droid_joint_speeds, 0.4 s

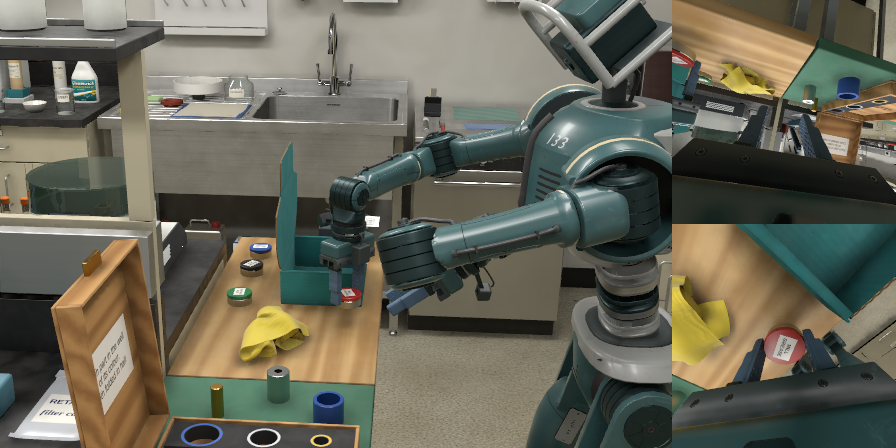R joints 66 38 -80 96 71 -87 95, 470 -160 59, 2 1 -100, -62 -79 -2, 52. L joints 79 16 -112 134 20 -113 121, 371 50 142, 81 6 -58, -7 100 0, 45. Torso joints 471. Base. Camera 351 1433 760, 8 -94 -33, -100 -9 1

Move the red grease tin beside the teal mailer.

[-0.16, 0.17, 0.00, 0.11, -0.10, 0.12, 0.24, 0.64, 0.00, 0.00, 0.00, 0.00, 0.00, 0.00, 0.00, 0.59, 0.000, 0.000, 0.000, 0.000]
